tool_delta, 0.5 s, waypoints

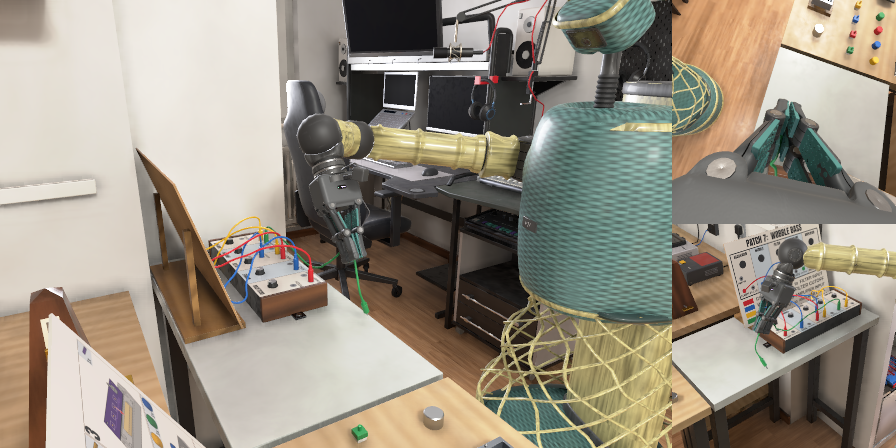R 28 323 818, 26 86 -45, -87 0 -50, 2. Base. Camera 471, 0 31 95, 100 1 0

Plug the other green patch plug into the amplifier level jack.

R489499524498495502499 B500500500
